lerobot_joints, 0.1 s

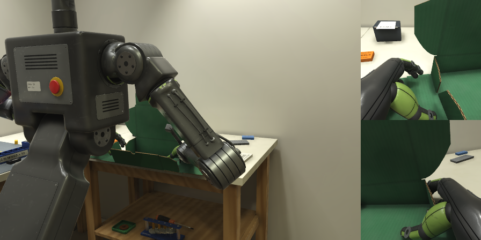R joints 0 43 -39 114 -3 -17 93, 422 -92 817, 26 77 -59, 96 -16 22, 78, tips 26 1 125, 24 96 125, 6 94 125, -10 41 65, -21 39 58. L joints 14 68 -56 127 -3 -29 111, 380 157 839, 16 -64 -75, -99 -12 -11, 80, tips 15 1 124, 24 -94 126, 7 -94 126, -10 -41 66, -21 -39 59. Torso joints 426. Base. Camera -601 -675 1184, 87 47 -18, 47 -88 -3
{"right_j1.pos": 0.1, "right_j2.pos": 43.2, "right_j3.pos": -38.7, "right_j4.pos": 113.5, "right_j5.pos": -2.7, "right_j6.pos": -17.5, "right_j7.pos": 93.4, "right_grip.pos": 82, "right_thumb_x.pos": 25.6, "right_thumb_y.pos": 1.3, "right_thumb_z.pos": 124.6, "right_index_x.pos": 24.0, "right_index_y.pos": 95.8, "right_index_z.pos": 125.3, "right_middle_x.pos": 6.4, "right_middle_y.pos": 93.6, "right_middle_z.pos": 125.2, "right_ring_x.pos": -9.8, "right_ring_y.pos": 40.7, "right_ring_z.pos": 64.7, "right_little_x.pos": -20.9, "right_little_y.pos": 39.2, "right_little_z.pos": 58.3, "left_j1.pos": 14.1, "left_j2.pos": 68.0, "left_j3.pos": -56.5, "left_j4.pos": 127.5, "left_j5.pos": -3.4, "left_j6.pos": -29.1, "left_j7.pos": 111.1, "left_grip.pos": 84, "left_thumb_x.pos": 15.2, "left_thumb_y.pos": 1.3, "left_thumb_z.pos": 124.4, "left_index_x.pos": 23.9, "left_index_y.pos": -93.8, "left_index_z.pos": 125.6, "left_middle_x.pos": 6.6, "left_middle_y.pos": -94.1, "left_middle_z.pos": 125.7, "left_ring_x.pos": -9.5, "left_ring_y.pos": -40.6, "left_ring_z.pos": 65.6, "left_little_x.pos": -21.3, "left_little_y.pos": -39.4, "left_little_z.pos": 59.5, "t1.pos": 425.9, "forward.pos": 0.0, "left.pos": 0.0, "turn_left.pos": 0.0}

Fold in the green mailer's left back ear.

{"right_j1.pos": -0.8, "right_j2.pos": 41.8, "right_j3.pos": -38.2, "right_j4.pos": 112.4, "right_j5.pos": -4.4, "right_j6.pos": -17.3, "right_j7.pos": 92.7, "right_grip.pos": 83, "right_thumb_x.pos": 15.0, "right_thumb_y.pos": -1.2, "right_thumb_z.pos": 124.7, "right_index_x.pos": 23.9, "right_index_y.pos": 93.6, "right_index_z.pos": 125.8, "right_middle_x.pos": 6.4, "right_middle_y.pos": 93.5, "right_middle_z.pos": 125.2, "right_ring_x.pos": -9.9, "right_ring_y.pos": 40.6, "right_ring_z.pos": 64.9, "right_little_x.pos": -21.0, "right_little_y.pos": 39.2, "right_little_z.pos": 57.7, "left_j1.pos": 1.1, "left_j2.pos": 68.5, "left_j3.pos": -47.6, "left_j4.pos": 131.1, "left_j5.pos": -20.3, "left_j6.pos": -35.7, "left_j7.pos": 121.6, "left_grip.pos": 83, "left_thumb_x.pos": 15.6, "left_thumb_y.pos": 1.6, "left_thumb_z.pos": 124.5, "left_index_x.pos": 24.1, "left_index_y.pos": -93.8, "left_index_z.pos": 125.2, "left_middle_x.pos": 6.6, "left_middle_y.pos": -94.0, "left_middle_z.pos": 125.7, "left_ring_x.pos": -9.5, "left_ring_y.pos": -40.5, "left_ring_z.pos": 65.7, "left_little_x.pos": -21.1, "left_little_y.pos": -39.4, "left_little_z.pos": 59.5, "t1.pos": 425.6, "forward.pos": 0.0, "left.pos": 0.0, "turn_left.pos": 0.0}
